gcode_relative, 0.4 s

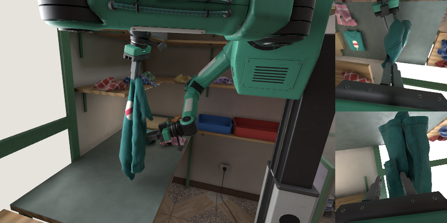R 482 -17 1024, 92 19 -34, -20 98 0, 45. L 514 34 1309, 23 -18 -96, 17 98 -14, 3. Base. Camera 178 726 1387, 25 -93 -28, -96 -28 5

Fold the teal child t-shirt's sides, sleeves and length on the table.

T1 G91 G1 X20.2 Y4.5 Z-6.8
T2 G91 G1 X0.0 Y0.0 Z0.0 A0.0 B0.0 C0.0 S5.6
